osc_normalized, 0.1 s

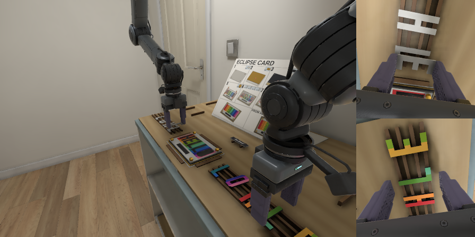R -51 -341 52, 0 0 -100, -99 17 0, 74. L 41 126 51, 0 0 -100, 98 -18 0, 59. Base. Camera -324 -443 348, 51 77 -38, 81 -58 -8

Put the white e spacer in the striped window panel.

[0.000, 0.000, 0.000, 0.000, 0.000, 0.000, -0.58, -0.021, -0.143, -0.001, 0.000, 0.000, 0.000, -0.05, 0.000, 0.000, 0.000]
